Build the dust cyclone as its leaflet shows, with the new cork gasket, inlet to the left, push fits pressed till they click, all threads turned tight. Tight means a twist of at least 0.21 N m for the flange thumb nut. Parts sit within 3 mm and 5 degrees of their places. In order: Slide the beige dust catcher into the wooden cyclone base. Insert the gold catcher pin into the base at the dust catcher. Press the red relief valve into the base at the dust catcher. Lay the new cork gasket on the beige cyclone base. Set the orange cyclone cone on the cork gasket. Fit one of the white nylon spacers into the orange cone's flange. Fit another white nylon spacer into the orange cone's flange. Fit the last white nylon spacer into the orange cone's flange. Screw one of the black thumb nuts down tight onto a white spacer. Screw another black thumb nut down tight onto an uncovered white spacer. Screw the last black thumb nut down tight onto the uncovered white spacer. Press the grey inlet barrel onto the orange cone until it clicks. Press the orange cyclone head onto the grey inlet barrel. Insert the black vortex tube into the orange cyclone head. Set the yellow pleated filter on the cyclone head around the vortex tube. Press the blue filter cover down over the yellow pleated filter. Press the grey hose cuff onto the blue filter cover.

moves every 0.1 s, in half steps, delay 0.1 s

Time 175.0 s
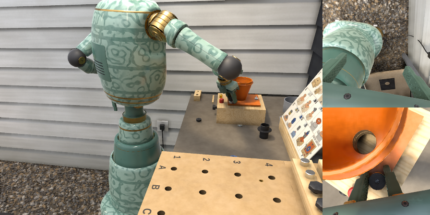C523 R581643598537591522551500414029e555574517 L428671658510599494558499582110e383580612

R474498484
R489498483
R512500489
R527500499
R534500510
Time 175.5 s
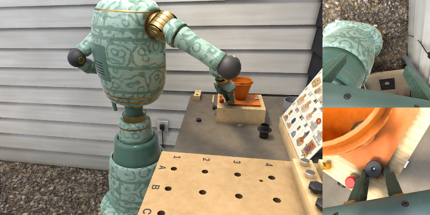C523 R579643596535591523552501415029e554573515 L427671659510599494558499582110e383580612

R533500515
R514498515
R494498508
R477498499499500499500
R466500490
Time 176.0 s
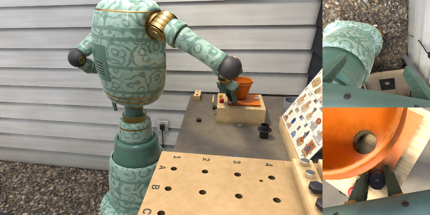C523 R581643598537591521551500414029e555574517 L428671658510599494558499581110e383580612

R472500482
R486500483
R512500489
R527500499
R534498510
